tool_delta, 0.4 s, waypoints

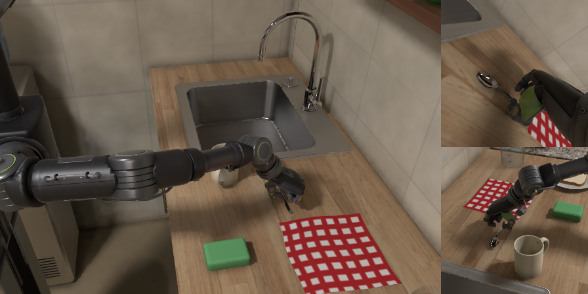R 178 785 820, -4 100 -1, 99 4 16, 12, tips 19 32 97, 21 69 97, 6 50 71, -12 46 64, -26 44 58. Camera 800, 0 60 80, 100 -1 0

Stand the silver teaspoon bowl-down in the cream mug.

R500502523500500498501t500499500i500500500m500500500r500500500l500500500
